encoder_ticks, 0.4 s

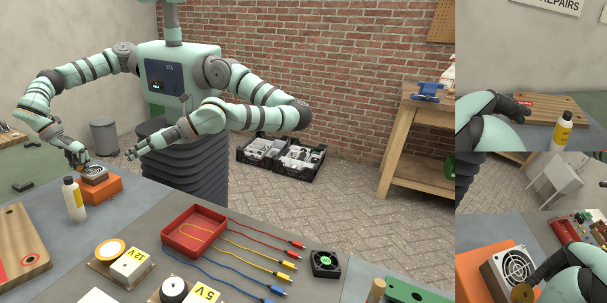R joints 75 36 -66 78 132 -80 -40, 479 -16 102, 1 0 -100, -36 93 0, 9, tips 14 25 104, 13 56 105, 5 38 53. L joints 11 74 -5 124 103 -45 63, 435 229 219, 1 -82 -58, -100 -1 0, 81, tips 13 10 103, 18 -89 104, 3 -89 105. Torso joints 283. Base. Camera 889 740 544, -78 -44 -45, -50 86 3
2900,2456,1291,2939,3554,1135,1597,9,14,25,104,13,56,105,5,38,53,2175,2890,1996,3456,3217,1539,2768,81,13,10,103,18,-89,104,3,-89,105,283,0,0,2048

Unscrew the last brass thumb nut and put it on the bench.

2972,2260,1301,2616,3808,625,1288,0,14,35,101,15,43,102,5,38,53,2176,2888,1992,3456,3212,1540,2769,81,13,10,103,18,-89,104,3,-89,105,285,0,0,2048
